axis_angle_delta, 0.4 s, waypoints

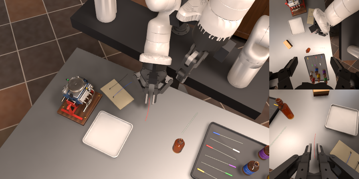R 411 99 909, 52 23 -82, 40 -92 0, 15. L 411 194 1155, 9 -12 -99, -99 12 -11, 85. Camera 818 268 1707, -44 -25 -87, -52 85 2

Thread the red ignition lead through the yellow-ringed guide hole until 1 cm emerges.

right position: 0.0 -0.1 -3.4; rotation: 0.13 -0.02 0.99 1.1
left position: 0.0 0.0 0.0
